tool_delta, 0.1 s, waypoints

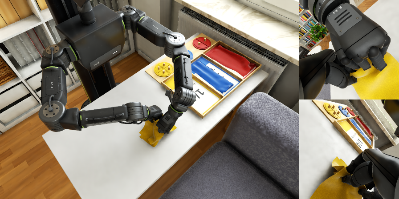R -22 862 504, 6 100 -4, 72 -2 69, 0, tips 11 28 105, 18 40 105, 6 40 107, -9 36 47, -18 35 43. L 15 862 450, -6 100 4, 72 2 69, 0, tips 13 -27 105, 22 -39 105, 5 -38 105, -8 -36 47, -18 -35 43. Base. Camera 926, -4 81 58, 100 5 0

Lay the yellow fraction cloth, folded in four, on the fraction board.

R498500469t503522492i499494497m498490494r500500500l501499500 L502499469500499500500t502478492i495508496m499507496r500501501l500500500 B500500500
